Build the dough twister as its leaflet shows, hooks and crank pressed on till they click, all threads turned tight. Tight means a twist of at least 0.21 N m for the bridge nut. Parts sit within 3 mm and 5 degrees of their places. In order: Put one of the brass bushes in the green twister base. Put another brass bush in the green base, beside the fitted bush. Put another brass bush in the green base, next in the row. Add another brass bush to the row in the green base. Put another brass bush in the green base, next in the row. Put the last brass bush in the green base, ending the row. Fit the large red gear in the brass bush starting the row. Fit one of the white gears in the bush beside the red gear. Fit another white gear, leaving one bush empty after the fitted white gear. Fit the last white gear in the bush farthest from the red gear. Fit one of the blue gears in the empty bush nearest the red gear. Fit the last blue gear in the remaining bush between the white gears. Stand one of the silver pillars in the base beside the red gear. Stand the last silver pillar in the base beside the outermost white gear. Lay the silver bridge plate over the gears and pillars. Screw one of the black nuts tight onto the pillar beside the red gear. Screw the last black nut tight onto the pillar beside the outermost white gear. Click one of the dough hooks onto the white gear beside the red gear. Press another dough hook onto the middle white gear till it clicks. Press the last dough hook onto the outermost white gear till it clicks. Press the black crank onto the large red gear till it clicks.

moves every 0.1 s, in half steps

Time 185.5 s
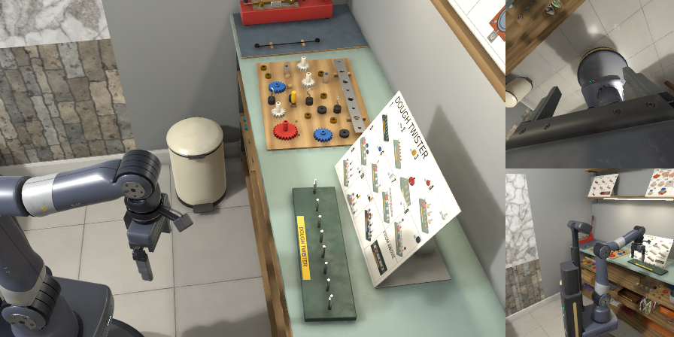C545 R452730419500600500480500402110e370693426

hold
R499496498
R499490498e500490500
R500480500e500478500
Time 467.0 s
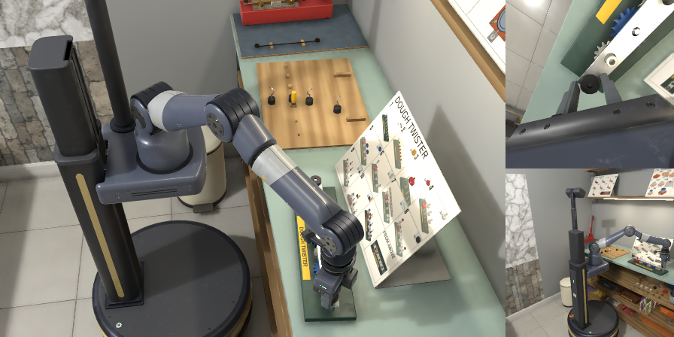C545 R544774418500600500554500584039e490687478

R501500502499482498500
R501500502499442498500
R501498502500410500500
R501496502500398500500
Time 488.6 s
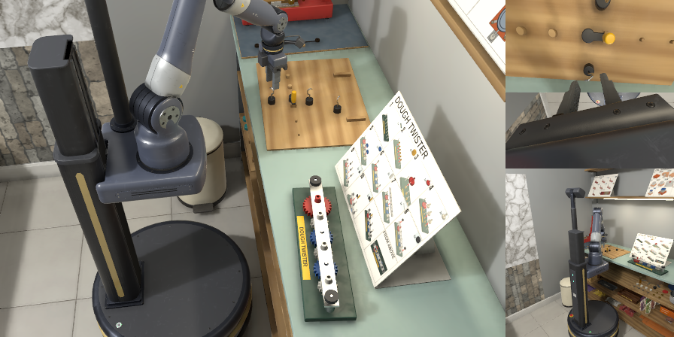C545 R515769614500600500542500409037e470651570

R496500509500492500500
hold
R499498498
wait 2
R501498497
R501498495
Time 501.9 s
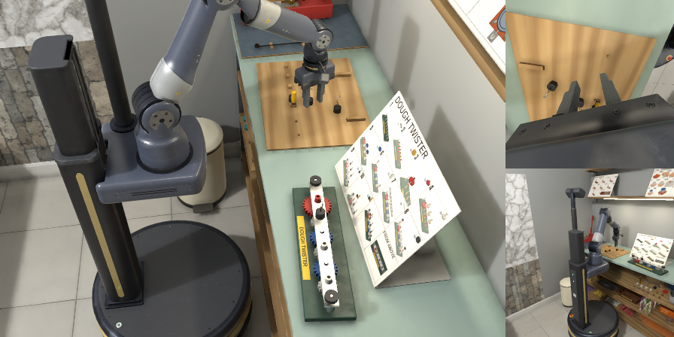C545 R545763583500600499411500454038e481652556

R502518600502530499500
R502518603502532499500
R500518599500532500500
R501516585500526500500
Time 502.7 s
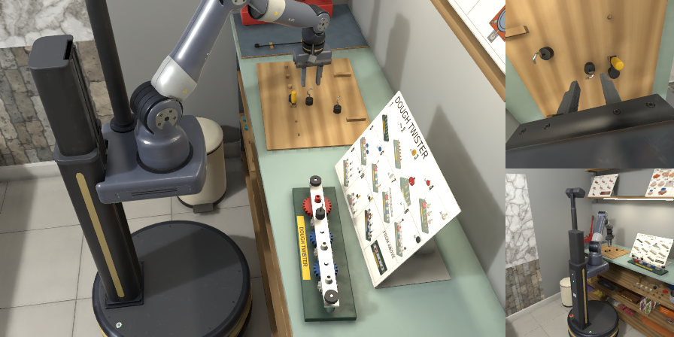C545 R545769612499600499402499483038e487662573

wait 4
R500498496
hold
hold
hold
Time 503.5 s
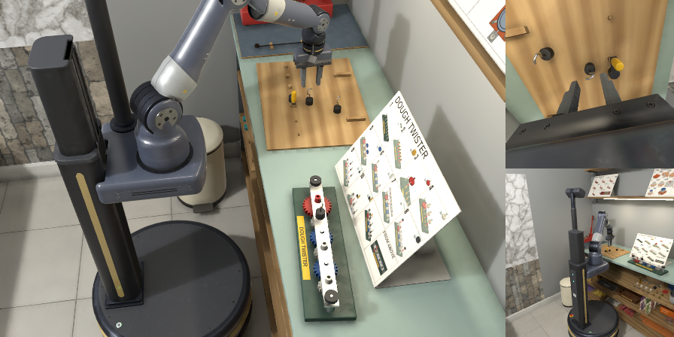C545 R546769612499600500402499482038e487662572

R498512497
R498528497
R498544497
R499550498
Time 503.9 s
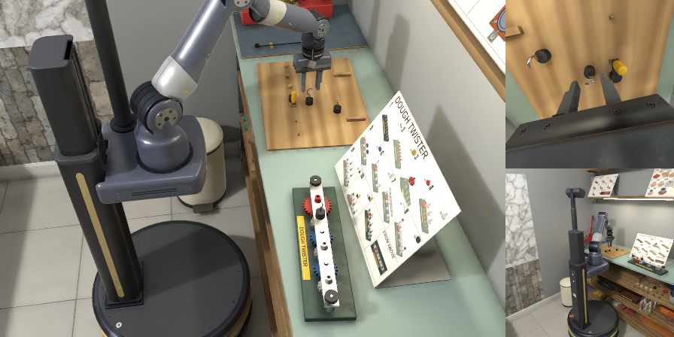C545 R545774612499600500402499482038e489664574

R499554498
R499552498
R499542498
R499528498
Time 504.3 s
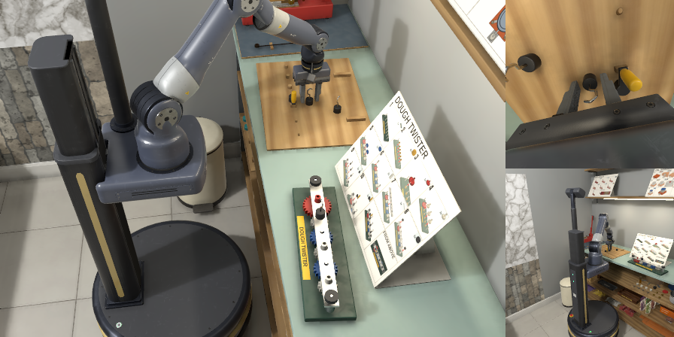C545 R545786612499600499402499482038e493670576

R499512498
R496502498
hold
R499498498500500500462
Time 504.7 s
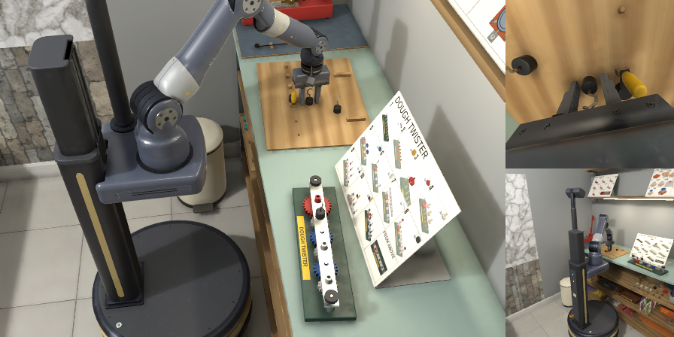C545 R545787611499600500402499482038e494670577

hold
hold
hold
hold
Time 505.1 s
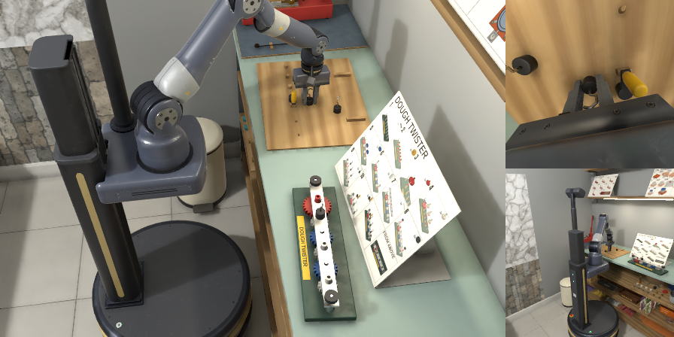C545 R545788612499600499402499482024e494671577

hold
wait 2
R498474497
R498446492
R497426471502494499500
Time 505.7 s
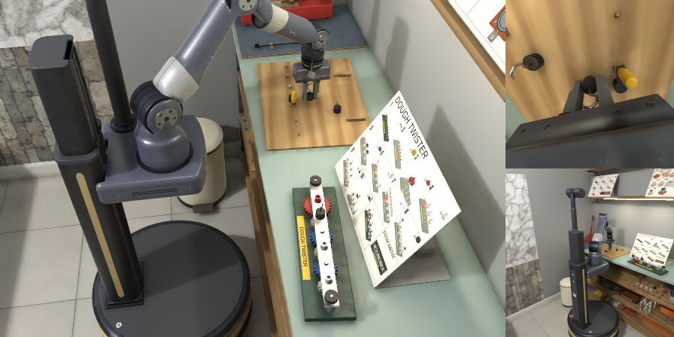C545 R545782611500600500402499482024e492667575

R498420448500486500500
R498438420500480500500
R496464401500474500500
R497478391500472500500
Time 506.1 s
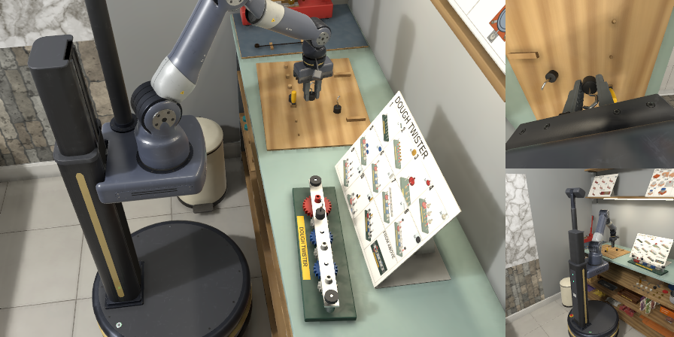C545 R545769592500600500406500466024e486658564

R498482388498472501500
R498484388498472501500
R496484389497470499500
R496484389499470498500
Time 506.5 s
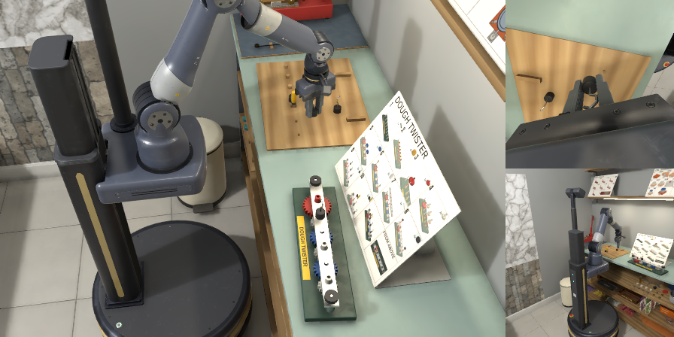C545 R545766571500600500414500448024e482652552

R496484389500472500500
R498484388498472501500
R497484391498472501500
R497484391498470501500
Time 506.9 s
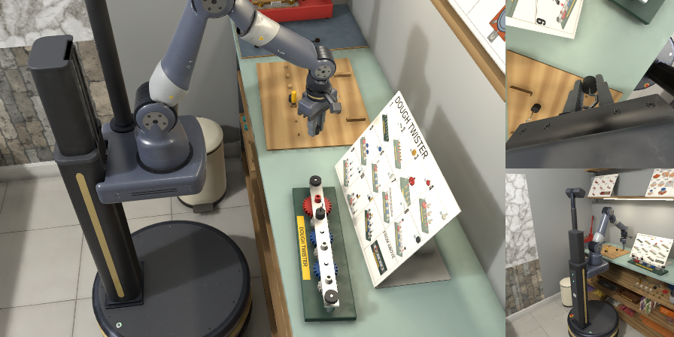C545 R544762545500600500429500429024e479649542

R498484388500470500500
R498484388500472500500
R497484391497472499500
R498484393497470499500
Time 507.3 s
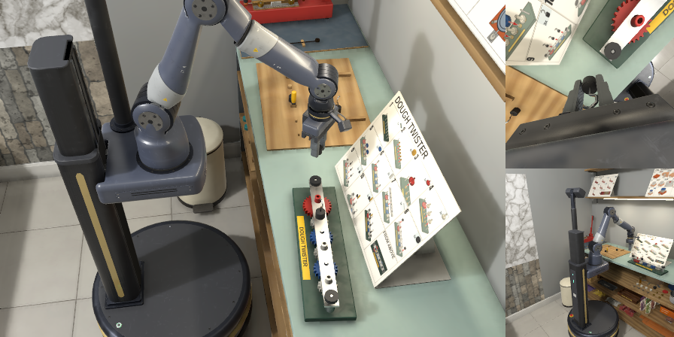C545 R544759521500600500447500416024e477648532

R499482390498470501500
R498484388498472501500
R497484391500472500500
R497484391499472498500
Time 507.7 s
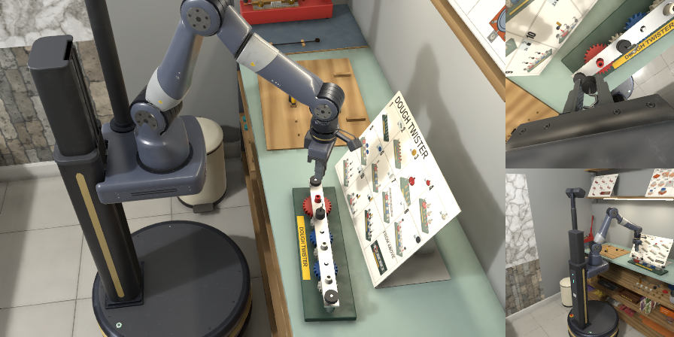C545 R544755497500600501466501406024e477649523

R497484391497470499500
R497484391498470501500
R498486393498472501500
R499496390500472500500
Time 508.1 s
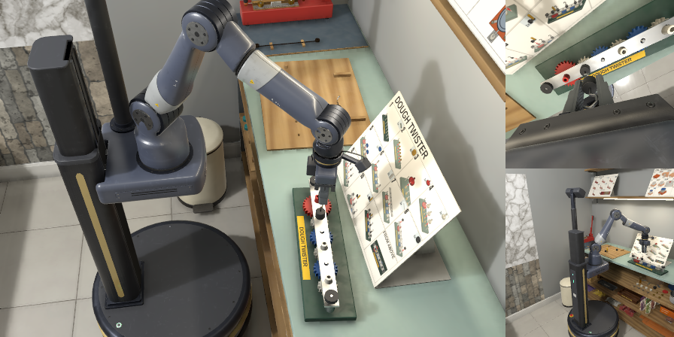C545 R543752473500600500487500401024e479652513

R497514395500472500500
R497544411498476501500
R499566434497482499500
R500566463
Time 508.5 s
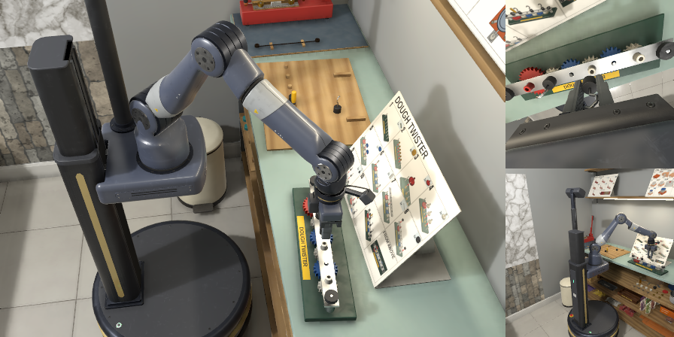C545 R543763455500600500504500400024e484661501

R499550487499496498500
R500528500
hold
hold
hold
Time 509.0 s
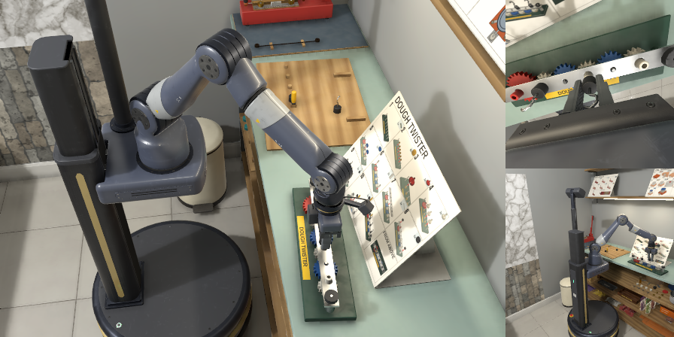C545 R543768454501600500505500400024e486664499

hold
hold
R499498505
hold
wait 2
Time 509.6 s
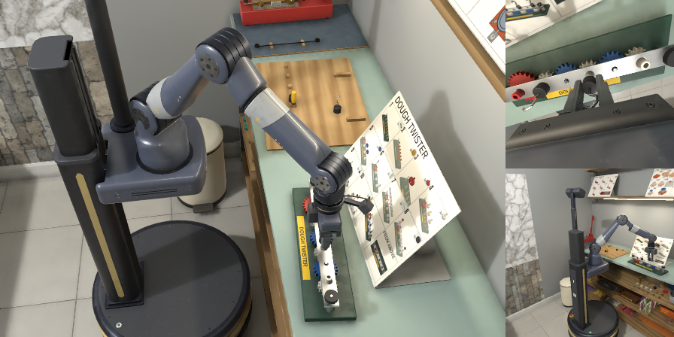C545 R543768455501600500505500400024e486664499

R500502500500500496500
R501508502500500484500
R498510501501500474500
R496508500502500471500
